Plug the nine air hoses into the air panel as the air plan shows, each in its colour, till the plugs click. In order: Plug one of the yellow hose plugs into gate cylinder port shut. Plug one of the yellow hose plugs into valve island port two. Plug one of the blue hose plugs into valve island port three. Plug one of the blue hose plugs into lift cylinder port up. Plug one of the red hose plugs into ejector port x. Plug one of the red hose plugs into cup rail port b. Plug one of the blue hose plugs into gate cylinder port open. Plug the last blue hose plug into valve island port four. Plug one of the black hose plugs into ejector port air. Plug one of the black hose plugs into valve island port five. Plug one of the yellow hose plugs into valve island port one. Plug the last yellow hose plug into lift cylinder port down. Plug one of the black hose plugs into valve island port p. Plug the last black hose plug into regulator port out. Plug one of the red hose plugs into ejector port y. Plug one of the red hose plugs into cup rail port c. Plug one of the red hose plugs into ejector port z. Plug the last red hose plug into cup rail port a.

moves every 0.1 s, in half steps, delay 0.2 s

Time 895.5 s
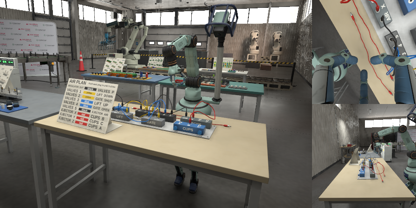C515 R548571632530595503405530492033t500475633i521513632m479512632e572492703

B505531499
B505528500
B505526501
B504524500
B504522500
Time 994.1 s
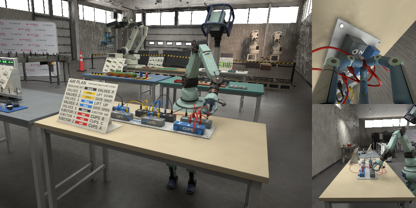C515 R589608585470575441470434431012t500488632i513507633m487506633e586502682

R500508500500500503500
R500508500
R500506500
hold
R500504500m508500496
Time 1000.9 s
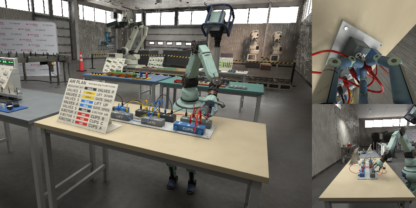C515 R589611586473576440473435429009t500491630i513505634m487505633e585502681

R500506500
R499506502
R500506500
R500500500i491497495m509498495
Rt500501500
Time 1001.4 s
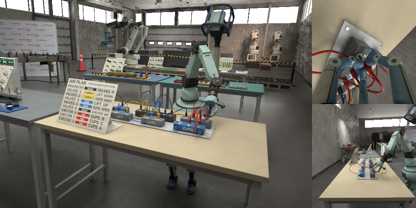C515 R589612586472575440474434429009t500491630i513506634m487505633e586503681

hold
hold
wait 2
R500498500m508498495
R500494500
R500494500
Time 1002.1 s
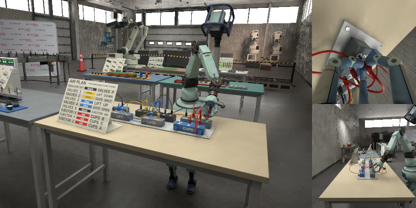C515 R589612586472576441474435429009t500491630i513505634m487505633e585503681

R502498501500498497500
R503502502498496496500
R502504501
R500506500
R500508500
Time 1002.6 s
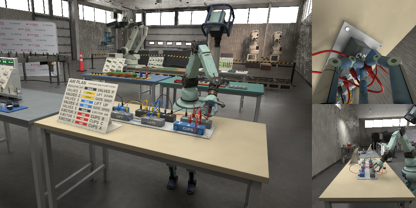C515 R589611586475575439474434429009t500491630i513505634m487505633e585502682

R500506500
R500506500
R498506499
R500500500m509497495
R500498500t500501500i490496494
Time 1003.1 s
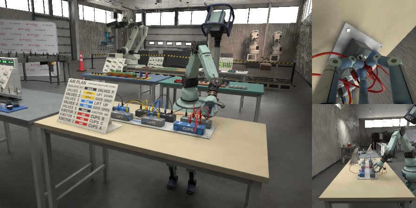C515 R589612586475575439474434429009t500491630i513505634m487505633e585503681

hold
hold
hold
hold
Ri491497495m508498495
R500502500t500501500
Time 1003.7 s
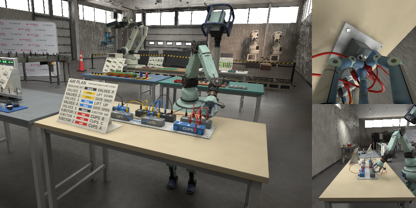C515 R589612586475575439474434429008t500491630i513505634m487505634e585503681

R500502503
R500504503
R500506500i490497494m509497495
R500508500t500502499i490496493m510497494
R500510500i489495493m511496493
R500510500t500502499
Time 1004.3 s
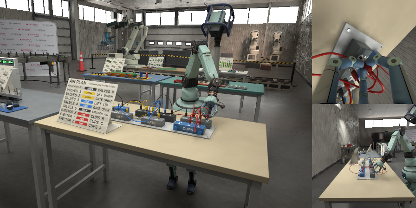C515 R590613586475575439475434429008t500492630i513506634m487505634e585503681

R500512500
R499512502
R499512502
R498508499
hold
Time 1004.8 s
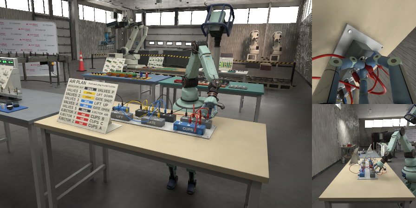C515 R590614586474575439475434429007t500493629i513505634m487506634e585503680

hold
R500500500500500500500
hold
hold
hold
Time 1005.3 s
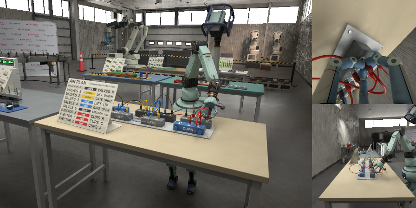C515 R590614586474575439475434429007t500493629i513505635m487506634e585503680

R500500500
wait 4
R500502500t500500501i490497493m510496494
R500504500t500495502i495500495m504499496
R500506500t500489503i502504497m498503498
Rt500487504i505505499m495505499
Rt500491502i505505499
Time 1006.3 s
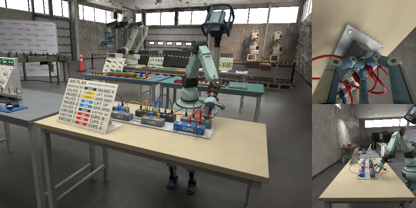C515 R590614586474575439475434429009t500491630i513505634m487506633e585504680

Rt500494501m495504500
R498502499m496503501
Rt500496502m496503501
Rt500496502
R498500499t500496503
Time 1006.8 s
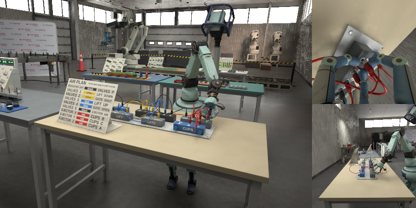C515 R590615587474575439475434429024t500481631i518510632m483510632e586504680

R496500499507500497500t500496503
R494498498521500491500t500496503
R493494493532500486500m497502502
R494492491538500485500t500498502
R495490489539500484500t500502500
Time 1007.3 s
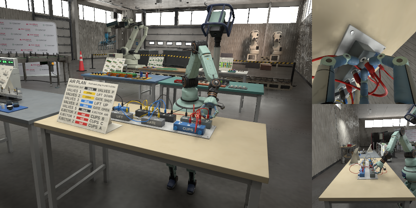C515 R589615587477582447472443423027t500477633i518511632m482510632e584504680

R497492490541500481500t500503499
R497492490544498480500i499500500
R497490488545498478500m499501501
R497490488545498478500
R497494493532498483500m501500500
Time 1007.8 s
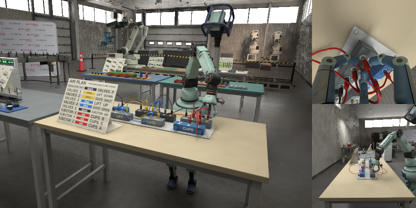C515 R589613586491598482465480408027t500479633i518511632m480512634e581511671

R500498497
R500498500504500498500m502499499
hold
hold
Rt500502499i499499500m503499499
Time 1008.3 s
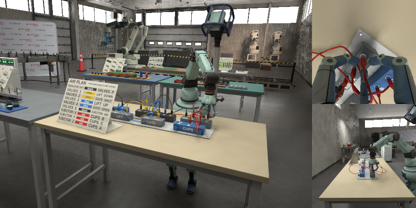C515 R589611585500600500465500406026t500479633i518511632m481511633e580518665

R502500501t500505500i497497501m505497500
R506500505t500505500i496497501
R506500505t500504500m504497500
Rt500504500i495497500m505497500
R500504503t500504500i495497500m505497500
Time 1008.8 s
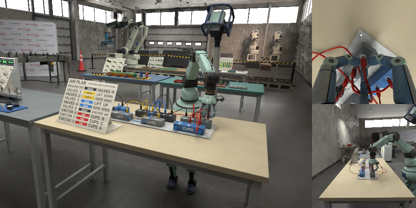C515 R589611585500600501465501406017t500484633i515508633m486508633e580517666

R500508503t500504500i495497500m505497500
R500512503t500502498i496498497m504497497
R500516503t500508495i488493491m512493491
R500516503t500513490i482490484m518489483
R502518501t500515490i480489483m520488483
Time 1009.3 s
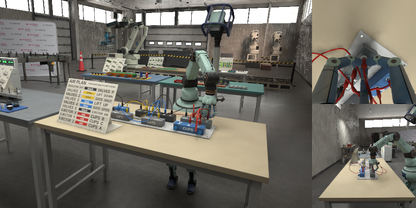C515 R590612586500600500465500406010t500487632i512506633m489507633e580517665

R500520500
R500522500t500514491
R502524501
hold
hold
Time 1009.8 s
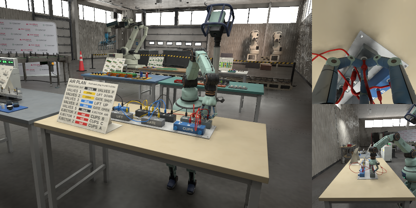C515 R590613586500600500465500406009t500488631i511506632m489507632e580518665

hold
hold
hold
R502514501t500512492i483490486m517489485
R502512501t500502497i493496494m507495493
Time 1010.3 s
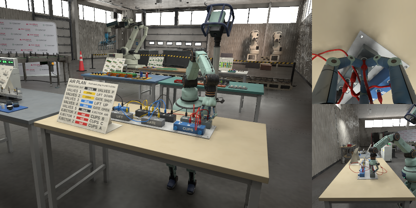C515 R590614586500600500465500406009t500488631i511506632m489507632e580518665

R500510500t500491500i506503499m494503499
Rt500487502i510506501m490505501
R502504501t500487503i512507502m488506502
R500494500t500493502i508505502m490506502
R500478500t500498500i503502501m493504501
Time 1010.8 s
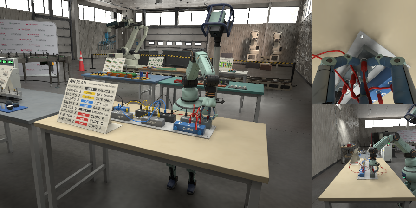C515 R590615586500600501465501406028t500477633i519510632m482511632e581518665

R498460499m495503500
R498438499
R499418502t500501500m499501500
R498396503500496500500
R493384510503488500500m501500500
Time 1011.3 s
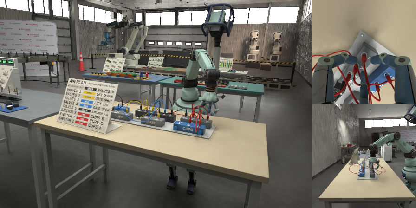C515 R590602586500600500465500406037t500475633i522512633m475514633e580514668

R484382528510472497500m502499500
R474394550515458496500m503498500
R458422575518448499500
R447450597522442501500m502499500
R441474608523436502500
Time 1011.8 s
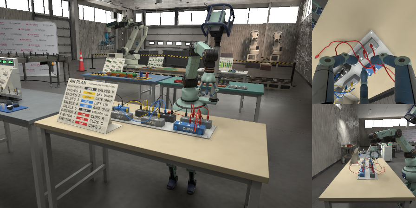C515 R585575594501600507488507401035t500476633i522513633m477513633e579508675

R443492609524434505500
R443500609523432509500
R443500609522432511500
R444502608521432512500
R444504608518432516500
